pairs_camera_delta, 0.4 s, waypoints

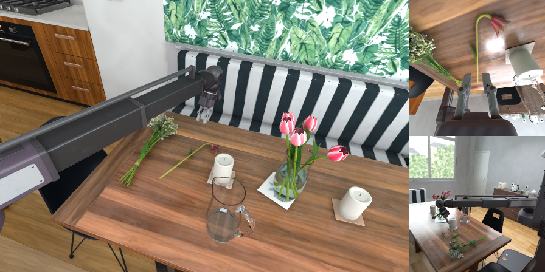R -11 -71 1030, -25 90 36, 84 39 -37, 20. Camera 1540, 6 -76 -64

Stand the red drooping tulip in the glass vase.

position x=-6 y=+75 z=+63 rotation rx=-0.7 ry=-0.3 rz=+0.3
